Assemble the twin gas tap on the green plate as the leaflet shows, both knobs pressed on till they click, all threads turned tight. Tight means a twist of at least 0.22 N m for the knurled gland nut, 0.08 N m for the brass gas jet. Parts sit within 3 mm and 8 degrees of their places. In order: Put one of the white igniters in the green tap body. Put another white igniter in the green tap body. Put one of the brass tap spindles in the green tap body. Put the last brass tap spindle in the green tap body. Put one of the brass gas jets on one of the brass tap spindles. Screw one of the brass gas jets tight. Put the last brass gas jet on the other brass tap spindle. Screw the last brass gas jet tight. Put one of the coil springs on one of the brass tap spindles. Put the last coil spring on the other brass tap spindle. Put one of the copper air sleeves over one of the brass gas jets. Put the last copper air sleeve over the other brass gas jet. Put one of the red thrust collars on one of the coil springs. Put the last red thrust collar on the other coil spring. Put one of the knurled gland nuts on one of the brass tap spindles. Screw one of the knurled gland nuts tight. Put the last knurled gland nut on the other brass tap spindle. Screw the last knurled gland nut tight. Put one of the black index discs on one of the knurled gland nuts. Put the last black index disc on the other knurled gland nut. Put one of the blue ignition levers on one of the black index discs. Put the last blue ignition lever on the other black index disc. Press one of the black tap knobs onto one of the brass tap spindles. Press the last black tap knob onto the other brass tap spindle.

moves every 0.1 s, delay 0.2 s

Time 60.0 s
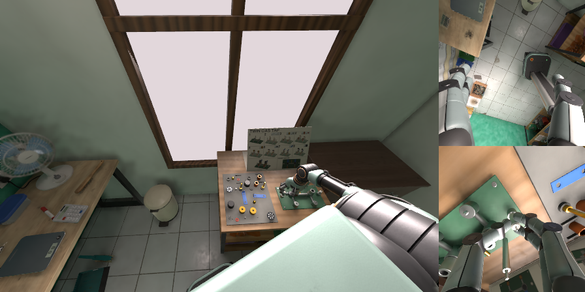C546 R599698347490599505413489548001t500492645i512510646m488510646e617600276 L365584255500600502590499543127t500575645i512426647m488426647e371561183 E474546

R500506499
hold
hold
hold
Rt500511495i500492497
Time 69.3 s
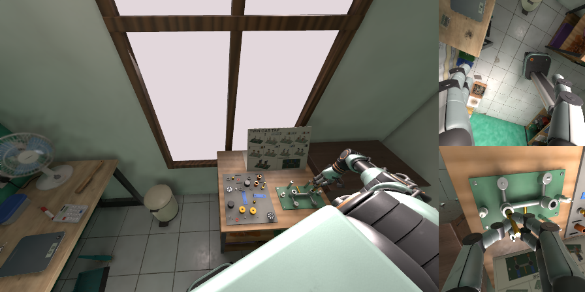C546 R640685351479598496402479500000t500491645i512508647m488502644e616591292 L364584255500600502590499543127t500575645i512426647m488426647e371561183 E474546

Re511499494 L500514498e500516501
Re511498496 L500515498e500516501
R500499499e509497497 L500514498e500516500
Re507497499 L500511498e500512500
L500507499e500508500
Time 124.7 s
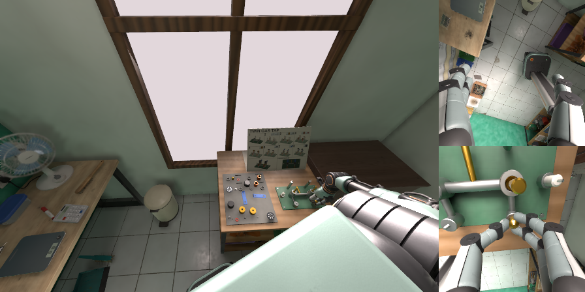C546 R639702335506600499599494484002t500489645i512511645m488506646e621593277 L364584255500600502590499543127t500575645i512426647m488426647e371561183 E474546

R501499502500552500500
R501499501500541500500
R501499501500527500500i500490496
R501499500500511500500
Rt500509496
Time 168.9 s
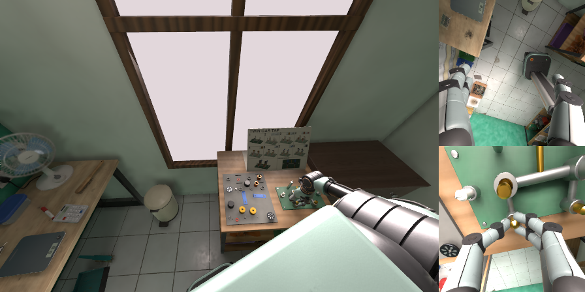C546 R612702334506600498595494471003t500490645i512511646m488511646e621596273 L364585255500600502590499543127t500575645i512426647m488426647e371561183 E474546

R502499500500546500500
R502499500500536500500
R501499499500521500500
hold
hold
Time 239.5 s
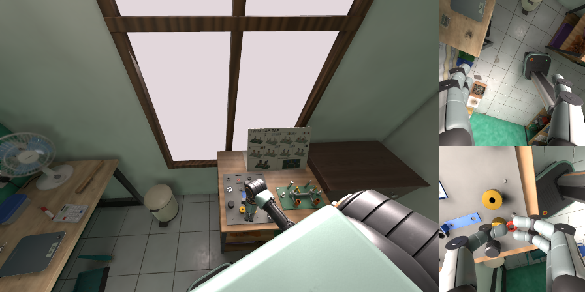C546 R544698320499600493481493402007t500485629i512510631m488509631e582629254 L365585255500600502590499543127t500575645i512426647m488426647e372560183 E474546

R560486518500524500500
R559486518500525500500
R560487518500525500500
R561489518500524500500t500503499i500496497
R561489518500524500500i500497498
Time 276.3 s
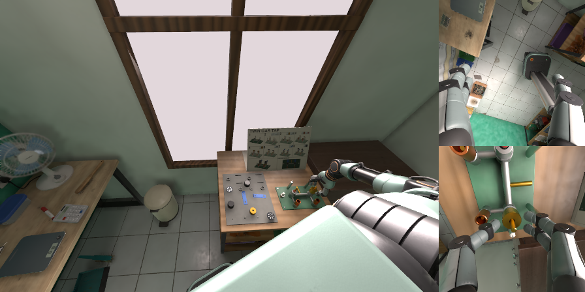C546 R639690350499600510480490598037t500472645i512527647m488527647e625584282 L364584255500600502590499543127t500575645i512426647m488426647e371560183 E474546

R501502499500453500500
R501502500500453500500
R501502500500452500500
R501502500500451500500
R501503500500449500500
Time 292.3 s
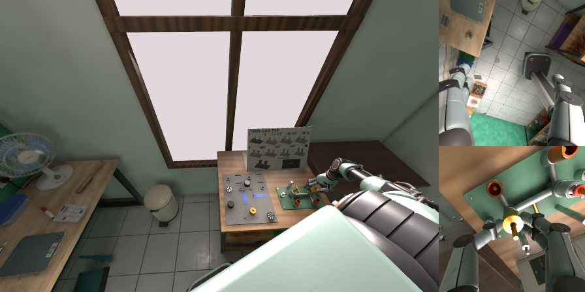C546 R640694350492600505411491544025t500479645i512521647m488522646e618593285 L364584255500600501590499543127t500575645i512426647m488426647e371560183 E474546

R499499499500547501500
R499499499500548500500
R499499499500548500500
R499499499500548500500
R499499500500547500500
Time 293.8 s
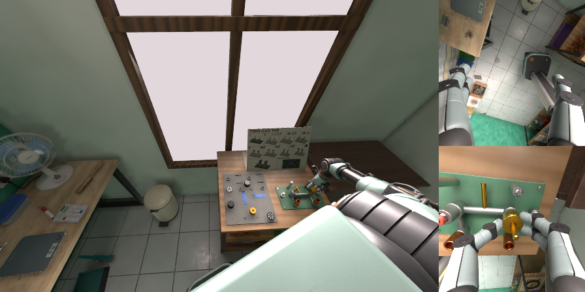C546 R639694350510600502598490519025t500479645i512520647m488521646e619593283 L364585255500600502590499543127t500575645i512426647m488426647e371560183 E474546

R500499500500519500500t500521492i500485495m500485495
R500499501500523500500t500530485i500477491m500477491
R500499501500525500500t500530484i500477490
R500499501500526500500t500530484i500476490m500476490
R501498501500526500500
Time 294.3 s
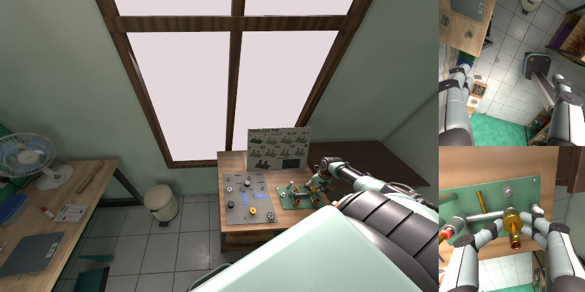C546 R639694350509600499599490492023t500480645i512520646m488521646e618594285 L364585255500600502590499543127t500575645i512426647m488426647e371560183 E474546

R501498500500526500500t500529485i500475490m500476490
R501498500500526500500
R501498500501526499500
R501498500501526499500
R501498500500527500500
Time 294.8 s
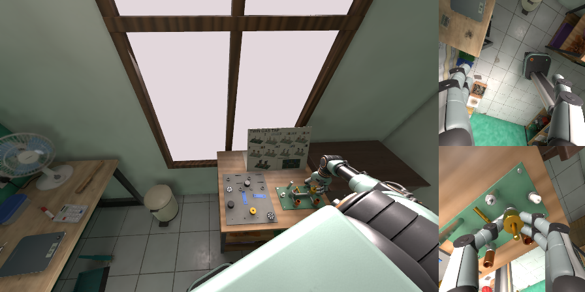C546 R639694350508600494582490443023t500480645i512520646m488521646e615597287 L364584255500600502590499543127t500575645i512426647m488426647e371560182 E474546

R501498500500526500500
R501498499500523500500
R500499498500518500500m500474489
R498499498500511500500i500479491m500473489
hold
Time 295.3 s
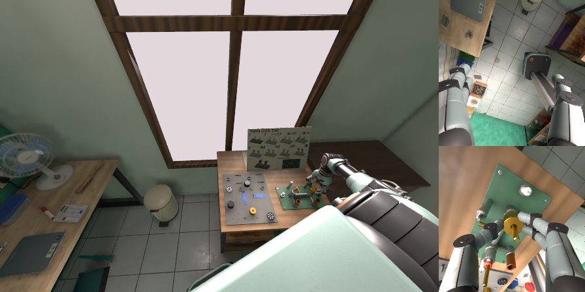C546 R639694350505599491552490415022t500480645i512516646m488522646e613598289 L364584255500600501590499543127t500575645i512426647m488426647e370560182 E474546

hold
hold
R497497497t500523490i500486494m500478492
R497494497t500508497i500495498m500492498
R497483498t500499500i500501500m500501500
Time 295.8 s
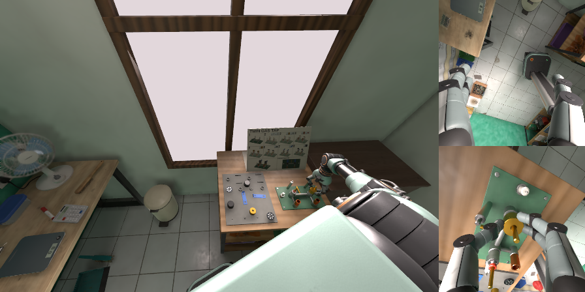C546 R639694351505599491549490413022t500480645i512516646m488523646e613598290 L364584255500600501590499543127t500575645i512426647m488426647e370560182 E474546

R497471498
R494464497500497500500t500499500i500502500m500502500
R489466496500492500500t500491500i500511500m500508500
R473478496500485501500t500490500i500513500
R456489495500477501500t500492501i500511501m500505500
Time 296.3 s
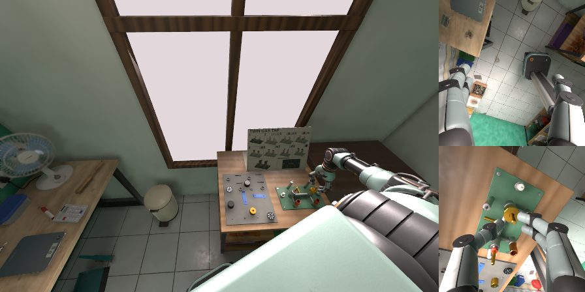C546 R638681351506599492553490416027t500478645i512519646m488525647e623584287 L365585255500600502590499543127t500575645i512426647m488426647e371560183 E474546

R444498493499472501500t500495501
R440503490499470501500
R438507488500467501500t500499500i500501500
R439509487500466500500
R440511485500466500500
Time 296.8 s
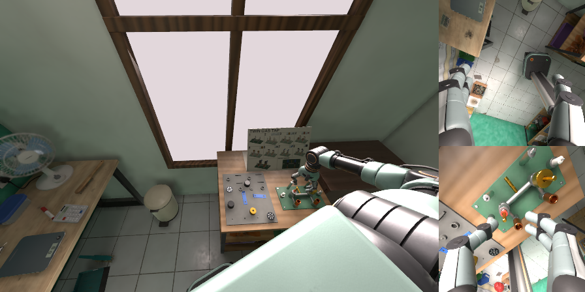C546 R611680347508599494585490448043t500469646i512529647m488530646e625578286 L365584255500600501590499543127t500575645i512426647m488426647e371560182 E474546

R442512485500467501500
R441515483500467501500
R443516483500469500500
R444518480500469500500
R447519478500470500500
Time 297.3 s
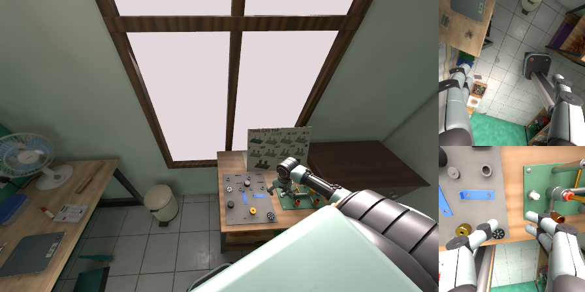C546 R575688338510600501598490515044t500469645i512530647m488530646e609611271 L365584255500600501590499543127t500575645i512426647m488426647e371560182 E474546

R452519476501473500500
R460518476501478500500
R471516479500483501500
R484512485500489501500
R493507491500495500500
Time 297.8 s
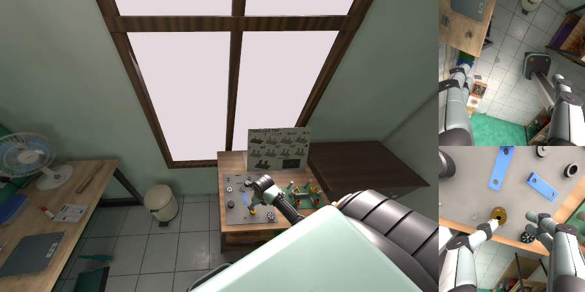C546 R552698327508599506581490557044t500469645i512530647m488530646e585627255 L365585255500600502590499543127t500575645i512426647m488426647e372560183 E474546

hold
hold
hold
R501499500
hold
hold
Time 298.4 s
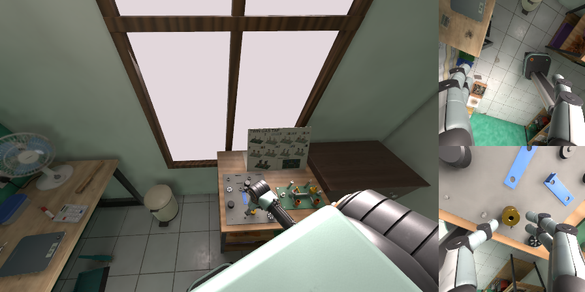C546 R550700325508599506579490561044t500469645i512530647m488530646e582628252 L365585255500600502590499543127t500575645i512426647m488426647e371560183 E474546

R502500500
hold
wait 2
R500504499
R499509499500499501500
R499511499
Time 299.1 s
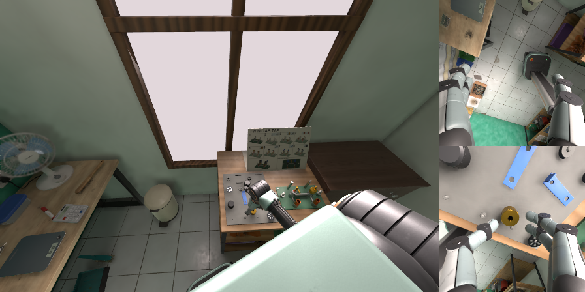C546 R550701325508599506579490561044t500469645i512530647m488530646e582628252 L365585255500600502590499543127t500575645i512426647m488426647e371560183 E474546

R500512499
R501509499
R501505500
R501502500
hold
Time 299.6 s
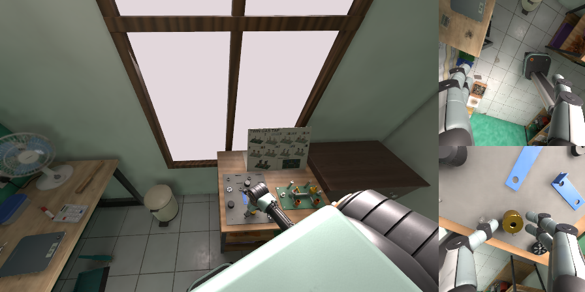C546 R549706325508600506578491561044t500469645i512530647m488530646e580629252 L365585255500600502590499543127t500575645i512426647m488426647e371560183 E474546

hold
Rt500505500i500495500m500495500
hold
Rt500505500i500495500
Rt500505500i500495500m500495500
Rt500505500i500495500m500495500
Rt500505500i500495500
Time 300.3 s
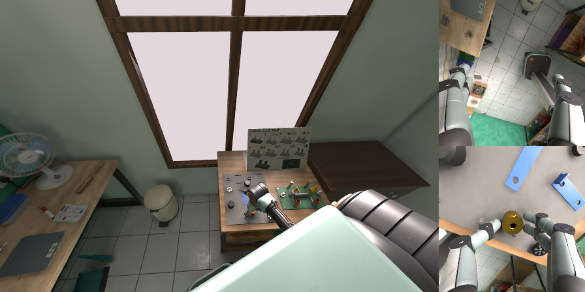C546 R549706325507600506578491561034t500474645i512525647m488525646e580629252 L365585255500600502590499543127t500575645i512426647m488426647e371560183 E474546

Rt500502500i500495500m500501500
Ri500499500m500499500
Rt500506498i500496499m500495499
Rt500511496i500493497m500491497
R501498499t500510497m500492498
R501496499i500493498m500492498
R501492500
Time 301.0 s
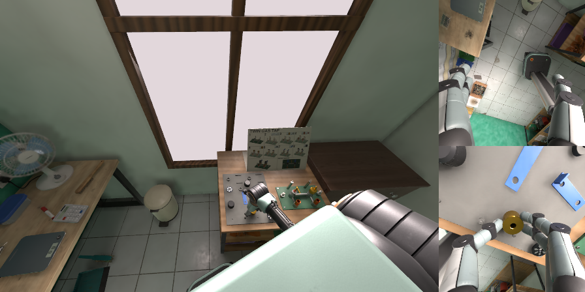C546 R549706325508600506578491561026t500478645i512520646m488522646e580629252 L365585255500600502590499543127t500575645i512426647m488426647e371560183 E474546

R501488500
R501485499
R501483499t500511496i500493498m500491497
R501484500t500512496i500492498m500490497
R501488500t500513495i500491497m500489496
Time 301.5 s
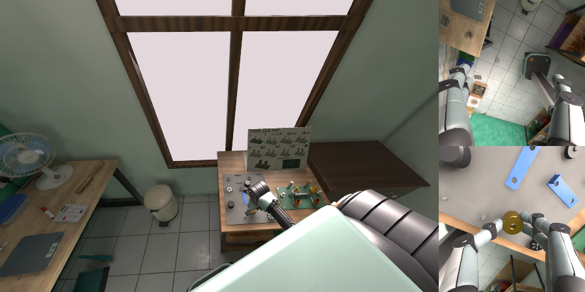C546 R549701325507600506578491561026t500478645i512520646m488522647e582628252 L365585255500600502590499543127t500575645i512426647m488426647e371560183 E474546

R501493499m500489497
R501497500
hold
hold
hold
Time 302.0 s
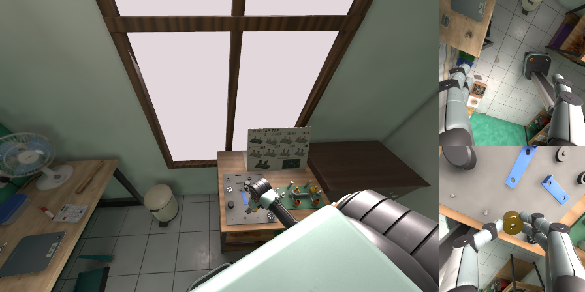C546 R549696325507600506578490561025t500478645i512520646m488522646e584628253 L365585255500600502590499543127t500575645i512426647m488426647e371560183 E474546

R504497502500492500500
R508494504500482500500
R515490508500471500500
R520488512500463500500
R523488514500459500500
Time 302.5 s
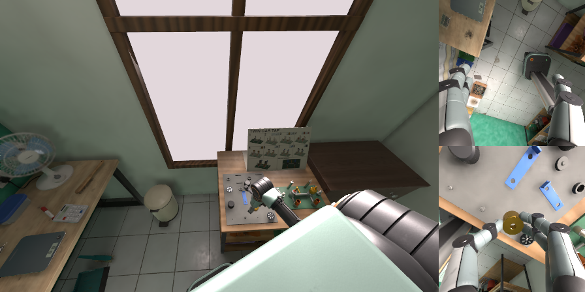C546 R551695326506600507566491575025t500478645i512520646m488522646e587627254 L365585255500600502590499543127t500575645i512426647m488426647e371560183 E474546

R523489514500459500500
R524488514500458500500
R523489512500459500500
R522490512500459500500
R523490512500458500500
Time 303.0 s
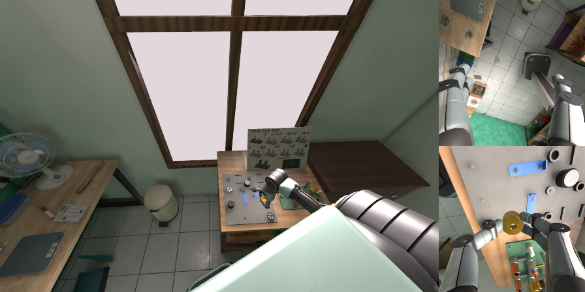C546 R564688335499600510487490599025t500479645i512520646m488522646e609612265 L365585255500600502590499543127t500575645i512426647m488426647e371560183 E474546

R522490511500458500500
R523491511500458500500
R523492510500458500500
R523492510500458499500
R523492510500458499500
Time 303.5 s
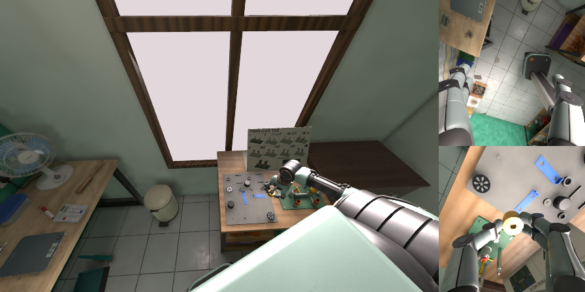C546 R575684341493600507426491566025t500479645i512520646m488522646e619598274 L365585255500600502590499543127t500575645i512426647m488426647e371560183 E474546

R523492509500459500500
R525492508501458500500
R525493508501457500500
R525494508500458500500
R527495507500459500500
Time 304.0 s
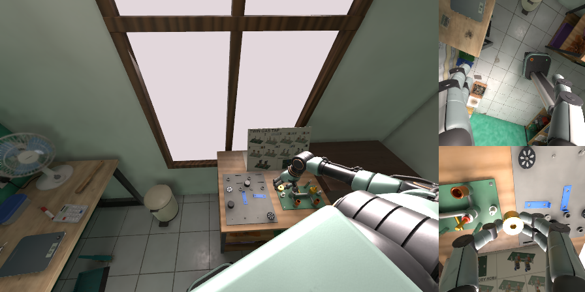C546 R589680346491600500402491484025t500479645i512520646m488522646e625583283 L365584255500600502590499543127t500575645i512426647m488426647e371560182 E474546

R529495506501457500500
R530496504501458500500
R529497502500462499500
R528498500500466499500
R524500498500473500500
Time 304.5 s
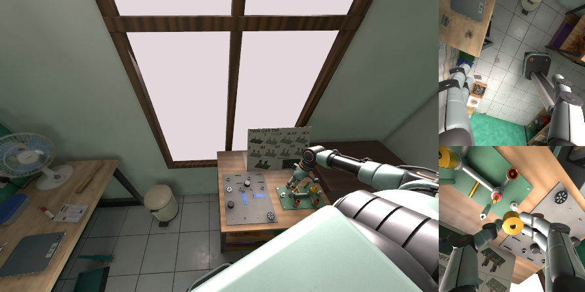C546 R605678350493600494440491421025t500479645i512520646m488522646e625580286 L365584255500600502590499543127t500575645i512426647m488426647e371560182 E474546

R518501497501481500500
R509500497501491500500
hold
hold
hold
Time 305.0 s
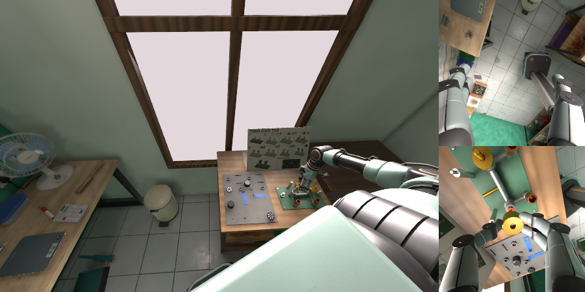C546 R613678349495600493466492406025t500479645i512520646m488522646e625577287 L365584255500600502590499543127t500575645i512426647m488426647e371560182 E474546

hold
hold
R499498499
hold
R500499498
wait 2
R500505499499500500500
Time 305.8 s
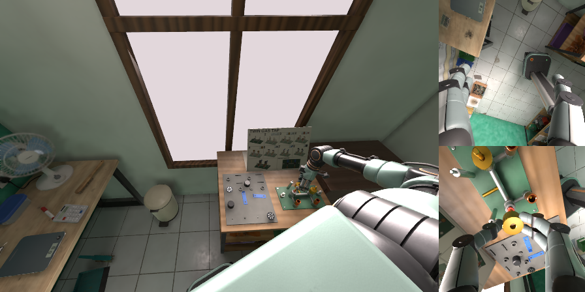C546 R612678349495600493466492406025t500479645i512520646m488522646e626577287 L365584255500600502590499543127t500575645i512426647m488426647e371560182 E474546

R500512499
R500515498
R501512499
R500508499500499500500
R500504499
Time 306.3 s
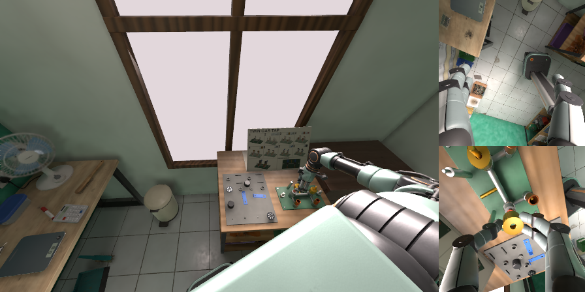C546 R612683349495600492465491407025t500479645i512520646m488522646e623585285 L365584255500600502590499543127t500575645i512426647m488426647e371560182 E474546

R500504499
R500504499
R500502498
hold
R500499499
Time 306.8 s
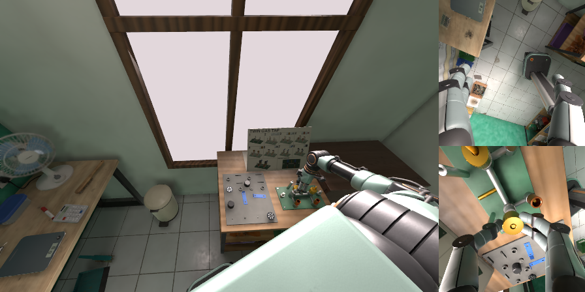C546 R612687349495600492466490406025t500479645i512520646m488522646e621591284 L365584255500600502590499543127t500575645i512426647m488426647e371560182 E474546

hold
R500500499
R500503499
R500506499
R501508499
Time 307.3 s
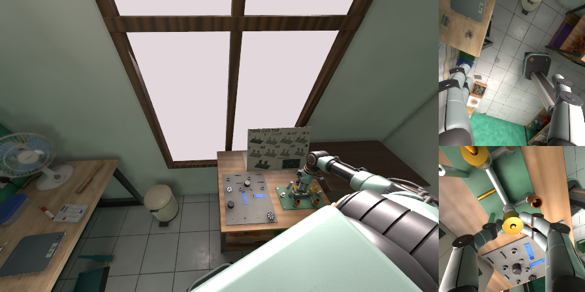C546 R612688349495600492466490406025t500479645i512520646m488522646e620592284 L365584255500600502590499543127t500575645i512426647m488426647e371560182 E474546

R501508499
R500508499
R500507499
R499504499
R500503499
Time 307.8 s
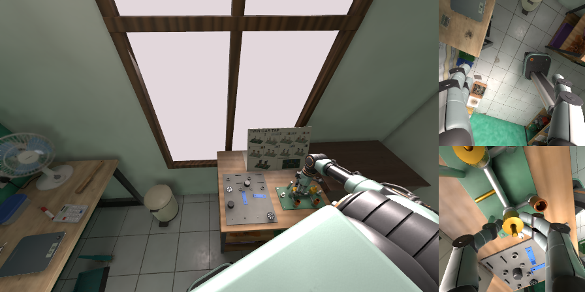C546 R612693349495600491466490406025t500479645i512520646m488522646e617597283 L365584255500600502590499543127t500575645i512426647m488426647e371560182 E474546

hold
hold
hold
hold
R500500499500520500500
R500500498500539500500
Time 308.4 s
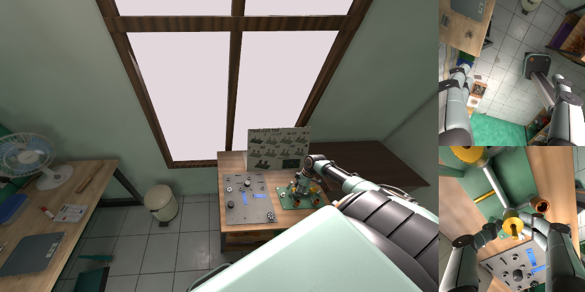C546 R612693349495600492466491406025t500479645i512519646m488522646e616598283 L365585255500600502590499543127t500575645i512426647m488426647e371560183 E474546

R500500497500548500500
R500500497500552500500
R499500497500552500500
R499500498500552500500t500512496i500492498m500488496
R499500498501551500500
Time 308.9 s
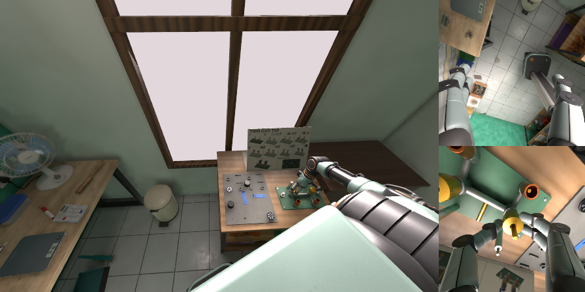C546 R612693348491600496415491448025t500478645i512519646m488522646e619595282 L364584255500600502590499543127t500575645i512426647m488426647e371560183 E474546

R498500498501550500500
R498500498500549501500
R498500499500550501500
R498500499500549500500
R498500499500548500500
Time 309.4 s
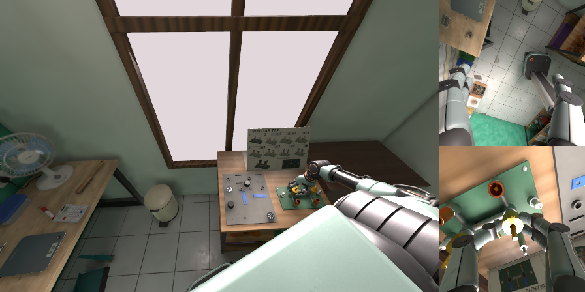C546 R612693348492600505409491539025t500478645i512519646m488521646e622590279 L364585255500600502590499543127t500575645i512426647m488426647e371561183 E474546

R498500499500549501500
R498500500500549501500
R498500500500550500500
R498500500500551500500
R498500501501552500500
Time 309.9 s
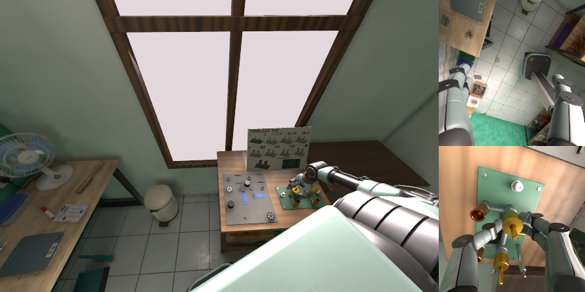C546 R611694348500600509485491598025t500478645i512519646m488521646e623590278 L364585255500600502590499543127t500575645i512426647m488426647e371561183 E474546

R498500501501553500500
R499500501500553500500
R499500501500554500500
R500500501500555500500
R500500501500554500500
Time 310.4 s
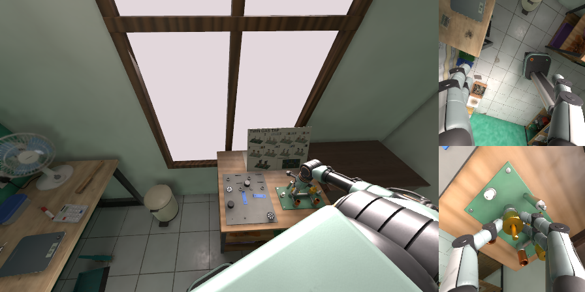C546 R611694349508600506566491574025t500478645i512519646m488522646e620594279 L364584255500600502590499543127t500575645i512426647m488426647e371561183 E474546

R500500501500553500500
R501500501500553500500
R501500501500554500500
R501500500500555500500
R501500500500551500500
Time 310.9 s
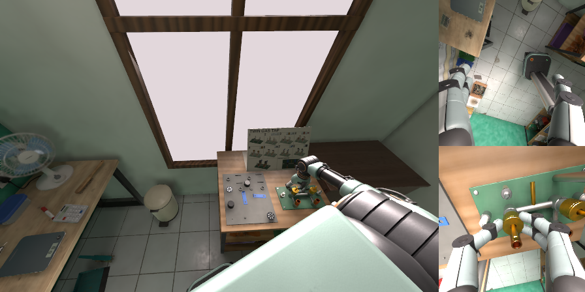C546 R611694349508600495595491472025t500479645i512519646m488522646e615600282 L364585255500600502590499543127t500575645i512426647m488426647e371560183 E474546

R501500500500546500500
R501500499500535500500
R500500499500520500500
hold
hold
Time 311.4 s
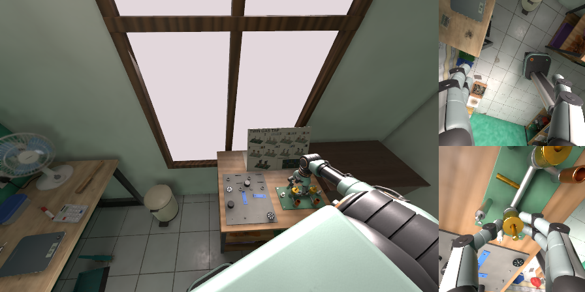C546 R612694349503600491546490412025t500479645i512519646m488522646e614600284 L364585255500600502590499543127t500575645i512426647m488426647e371560183 E474546

R499499499500499499500t500509497i500494498m500491497
R498498499500497498500t500503499i500498499m500497499
R498498499500495499500t500499500i500501500m500501500
R498498498500490500500t500498500i500502500m500502500
R498497498500474500500t500497500i500503500m500503500
